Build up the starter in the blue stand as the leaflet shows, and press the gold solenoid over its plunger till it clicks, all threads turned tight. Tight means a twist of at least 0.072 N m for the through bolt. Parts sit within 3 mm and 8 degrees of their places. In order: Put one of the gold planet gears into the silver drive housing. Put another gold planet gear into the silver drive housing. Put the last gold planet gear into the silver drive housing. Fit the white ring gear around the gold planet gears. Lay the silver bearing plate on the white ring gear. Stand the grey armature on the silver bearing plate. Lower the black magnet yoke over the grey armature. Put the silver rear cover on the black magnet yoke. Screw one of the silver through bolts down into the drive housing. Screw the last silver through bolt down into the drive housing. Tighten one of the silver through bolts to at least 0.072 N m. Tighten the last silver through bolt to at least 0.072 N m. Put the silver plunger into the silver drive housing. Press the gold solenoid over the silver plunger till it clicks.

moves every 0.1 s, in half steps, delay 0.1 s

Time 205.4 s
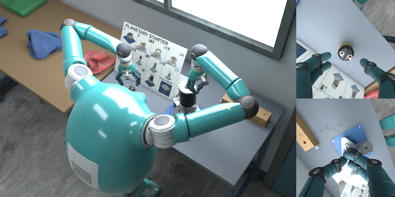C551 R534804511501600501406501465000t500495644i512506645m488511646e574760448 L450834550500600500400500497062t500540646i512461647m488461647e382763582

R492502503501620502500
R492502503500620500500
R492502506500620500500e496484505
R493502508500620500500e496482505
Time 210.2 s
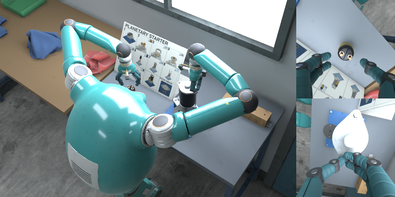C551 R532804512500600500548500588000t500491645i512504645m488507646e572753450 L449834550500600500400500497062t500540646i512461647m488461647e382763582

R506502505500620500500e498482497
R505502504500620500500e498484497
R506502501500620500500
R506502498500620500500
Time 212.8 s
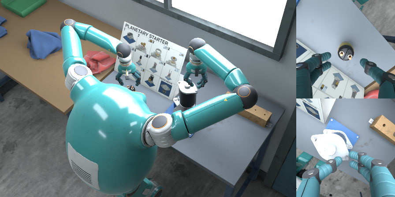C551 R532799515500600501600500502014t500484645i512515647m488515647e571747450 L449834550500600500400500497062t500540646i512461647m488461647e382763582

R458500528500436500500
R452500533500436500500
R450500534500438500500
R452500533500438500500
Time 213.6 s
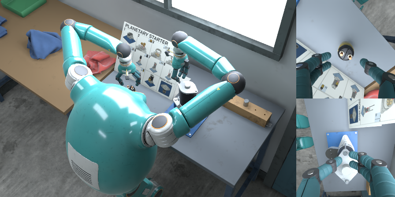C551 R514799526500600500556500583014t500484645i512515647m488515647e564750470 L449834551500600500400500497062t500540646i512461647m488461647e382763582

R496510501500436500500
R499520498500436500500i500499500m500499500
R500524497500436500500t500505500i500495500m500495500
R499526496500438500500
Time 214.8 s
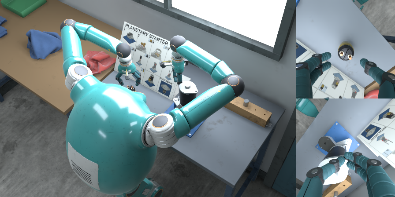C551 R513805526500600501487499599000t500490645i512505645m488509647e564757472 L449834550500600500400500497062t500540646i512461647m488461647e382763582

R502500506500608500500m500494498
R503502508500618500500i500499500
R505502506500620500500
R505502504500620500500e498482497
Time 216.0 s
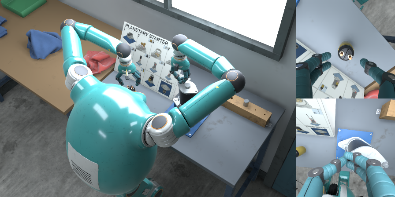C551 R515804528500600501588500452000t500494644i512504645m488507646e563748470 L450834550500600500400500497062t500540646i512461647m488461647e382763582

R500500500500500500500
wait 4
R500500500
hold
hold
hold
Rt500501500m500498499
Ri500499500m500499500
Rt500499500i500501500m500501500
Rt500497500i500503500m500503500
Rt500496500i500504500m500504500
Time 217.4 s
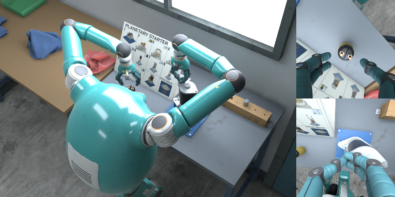C551 R515804528500600501588500452000t500494644i512505645m488507646e563747469 L450834551500600500400500497062t500540646i512461647m488461647e382763582

Rt500494500i500507500m500507500
Rt500493501i500508501m500507501
Rt500494501i500507501
Rt500495501i500505501
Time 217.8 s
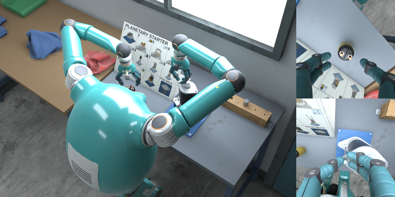C551 R515804528500600501588500452009t500487644i512512646m488514646e563747469 L449834551500600500400500497062t500540646i512461647m488461647e382763582

Rm500502500
R500496500
R497486500
R497476500
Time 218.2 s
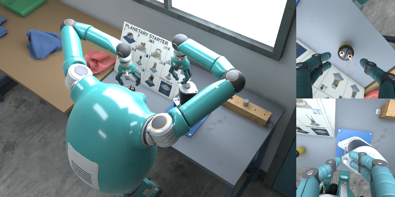C551 R515803528500600501588500452015t500483645i512515646m488516647e563747469 L450834551500600500400500497062t500540646i512461647m488461647e382763582

R498470501
R500472500
R500484500
hold
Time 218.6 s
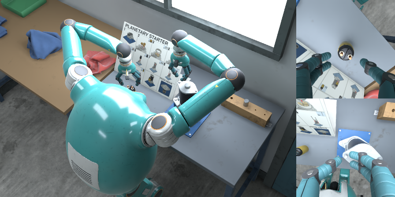C551 R515798528500600501588500452015t500483645i512515646m488516647e562745469 L449834551500600500400500497062t500540646i512461647m488461647e382763582

hold
Rt500499501i500502501m500501501
Rt500488504i500512504m500511503
Rt500471506i500532505m500531505
Rt500456502i500543502m500547501
Rt500453496i500544497m500546496
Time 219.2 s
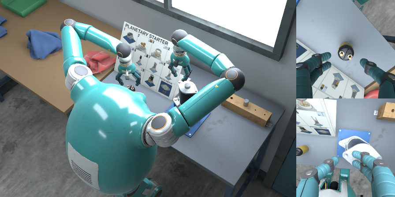C551 R515798528500600501588500452039t500472649i512527650m488527650e562744469 L449834551500600500400500497062t500540646i512461647m488461647e382763582

Ri500532495m500531495
Rm500515496
hold
Ri500502499
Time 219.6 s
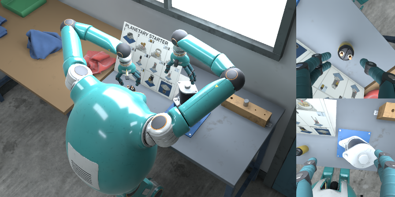C551 R515798528500600501588500452126t500426646i512572648m488572647e562744469 L450834551500600500400500497062t500540646i512461647m488461647e382763582

R500500500498494501500t500506500i500495500m500495500
R498500501498478501500t500513500i500488500m500488500
R498500501500462500500t500512500m500489500
R498500501500456500500t500509499i500490499m500490499
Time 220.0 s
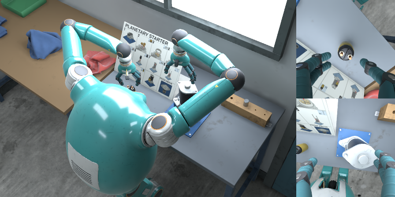C551 R515798528500600500591500459119t500431646i512568648m488568647e562745470 L450834551500600500400500497062t500540646i512461647m488461647e382763582

R497500500500454500500t500507499i500490499m500490499
R497500500500456500500t500505500i500490500m500489500
R498500501500456500500t500505500i500489500m500488500
R498500501500456500500t500506500i500488498m500488497
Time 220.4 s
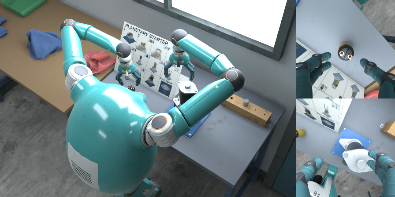C551 R514798528500600500600500491095t500442645i512555647m488554646e562747470 L449834551500600500400500497062t500540646i512461647m488461647e382763582

R497500500500456500500t500508500i500489495m500488493
R497500500500456500500t500508500i500488489m500487486
R497500500500456500500t500509499i500487486m500488487
R497500500500456500500t500509495i500489489m500489491
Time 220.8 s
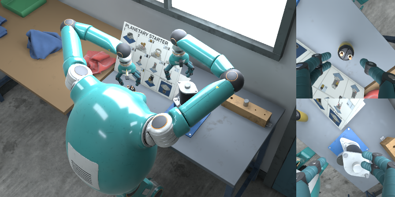C551 R514798528500600500597500524072t500450645i512540642m488538640e562749471 L450834551500600500400500497062t500540646i512461647m488461647e382763582

R497500500500456500500t500509491i500490494m500489496e500500500
R499500498500456500500t500510488i500490498m500490499
R499500498500456500500t500511489i500489500m500495500
R499502498501456502500t500509493i500495500m500495500
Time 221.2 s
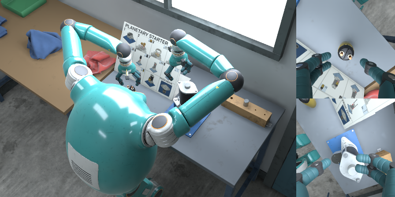C551 R513797528500600500584500554046t500462637i512526631m488524631e562749472 L450834551500600500400500497062t500540646i512461647m488461647e382763582

R499500498500456500500t500507496i500495500m500495500
R499498498500456500500t500506499
R499500498500456500500t500505500
R499502498500456500500t500507500
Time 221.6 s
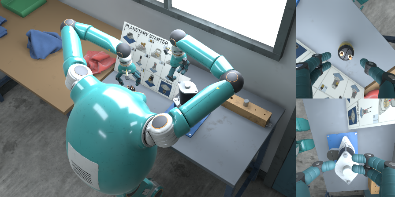C551 R513797527500600500562500579029t500473629i512519631m488518631e562751472 L450834551500600500400500497062t500540646i512461647m488461647e382763582

R499500498500456500500
R499498498500456500500t500505500
R499500498500456500500t500501499i500498499m500499499
R499502498500456500500t500500499i500500499m500501500
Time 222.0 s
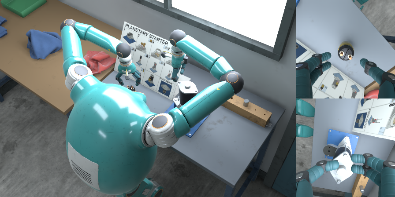C551 R513797527500600500532500595021t500479630i512518631m488517631e563753472 L450834551500600500400500497062t500540646i512461647m488461647e382763582

R500500497500462500500t500501500i500501500m500501500
R500500497500478500500i500501500m500500501
R500500500
Rt500501500
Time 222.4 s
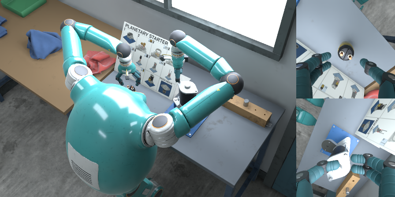C551 R513798526500600500507500600020t500480629i512518630m488518631e563754473 L450834551500600500400500497062t500540646i512461647m488461647e382763582

hold
hold
R500504500
R500518500
R500530500
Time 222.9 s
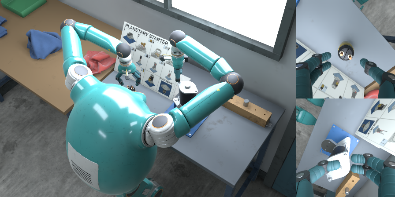C551 R513798527500600500507500600019t500481629i512518630m488517631e563754473 L449834551500600500400500497062t500540646i512461647m488461647e382763582

R499528498
R499522498e503504498
R500516500
R500510500
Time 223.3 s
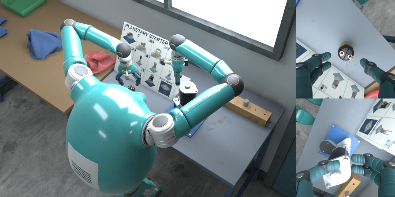C551 R513804526500600500507500600019t500481629i512518630m488517631e563757473 L450834551500600500400500497062t500540646i512461647m488461647e382763582

R500504500
R500502500
hold
hold
R500504500500496500500
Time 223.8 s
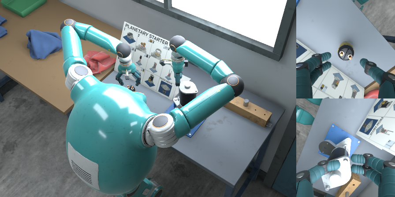C551 R513805526500600500507500600019t500481629i512518630m488517631e564757472 L450834551500600500400500497062t500540646i512461647m488461647e382763582

R497508500501492502500
R497512500501490502500
R499510498500490500500
R502510499
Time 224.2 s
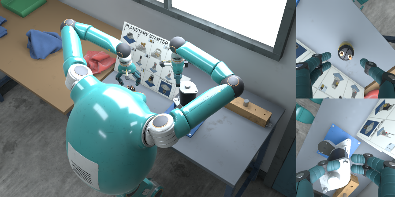C551 R512807526500600501501499600019t500481629i512518630m488517631e564758472 L450834551500600500400500497062t500540646i512461647m488461647e382763582

R500510500
R500508500
hold
hold
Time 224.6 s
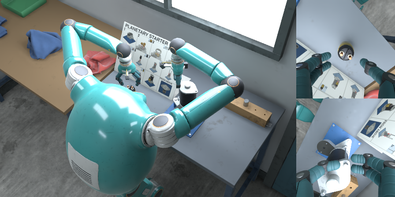C551 R512808526500600500499500600019t500481629i512518630m488517631e564760472 L450834551500600500400500497062t500540646i512461647m488461647e382763582

Rt500504500i500496500m500495499
Rt500505500i500495500
Rm500495499
Rt500503500i500495500m500495500
Rt500503500i500495500m500495500
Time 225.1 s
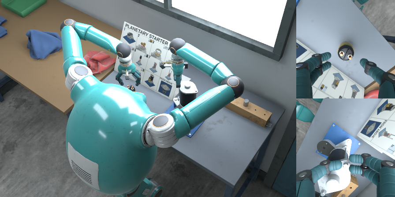C551 R512808526500600500499500600011t500485629i512514630m488513630e564760472 L450834551500600500400500497062t500540646i512461647m488461647e382763582

Rt500503500i500495500m500495500
Rt500504500i500495500m500500501
Rt500504500i500495500m500501500
Rt500500499i500501500m500499499
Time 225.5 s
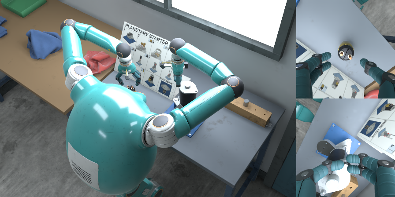C551 R512808526500600500499500600004t500488630i512508630m488510631e564759472 L449834551500600500400500497062t500540646i512461647m488461647e382763582

Rt500506495i500496497m500492496
Rt500513490i500490493m500486492
Rt500519485i500486490m500482488
Ri500489493
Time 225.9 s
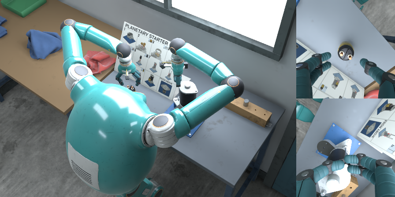C551 R512808526500600500499500600001t500489629i512504628m488510631e564759472 L449834551500600500400500497062t500540646i512461647m488461647e382763582

Rt500519485i500492496m500479488
Rt500519485
Rt500520485
Ri500493495m500478486
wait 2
R500502503500512500500
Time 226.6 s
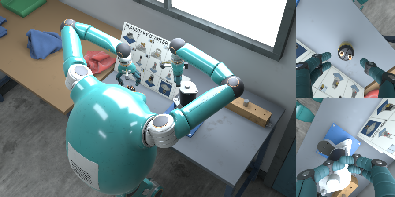C551 R512808526500600501499499600000t500490630i512498626m488511632e564759472 L449834550500600500400500497062t500540646i512461647m488461647e382763582

R500502503500526500500
R500502503500532500500
R501502504500532500500
R501502504500532500500
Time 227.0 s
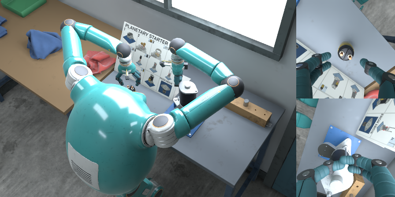C551 R512808526500600501517499599000t500490630i512498626m488511632e564759472 L449834550500600500400500497062t500540646i512461647m488461647e382763582

R500502503500532500500
R500502503500532500500
R500502503500530500500
R500502503498530501500
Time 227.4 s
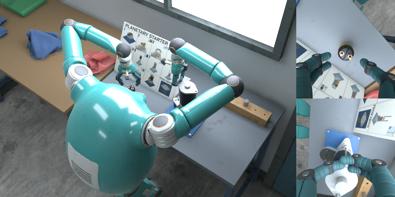C551 R512808527500600501540499592000t500490630i512498626m488511632e564758472 L450834550500600500400500497062t500540646i512461647m488461647e382763582

R501502502498532501500
R501502502500532500500
R501502502500532500500
R501502502500532500500
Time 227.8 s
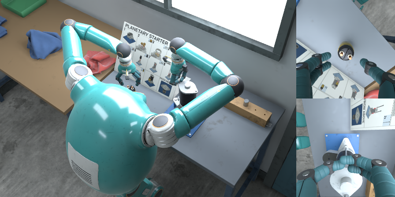C551 R512808527500600501559499580000t500491630i512498626m488511632e564758472 L449834551500600500400500497062t500540646i512461647m488461647e382763582

R501502502500532500500
R501502502500532500500
R501502502500532500500
R501502502500532500500
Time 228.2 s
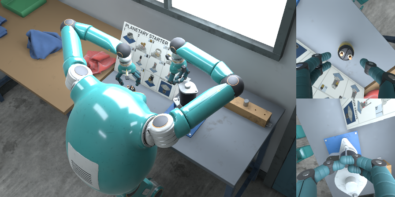C551 R513808527500600501577499564000t500491630i512498626m488511632e564758472 L449834550500600500400500497062t500540646i512461647m488461647e382763582

R501502502498532501500e499490498
R501502502498532501500
R501502502500532500500t500520484i500492495m500476485
R501502502500532500500
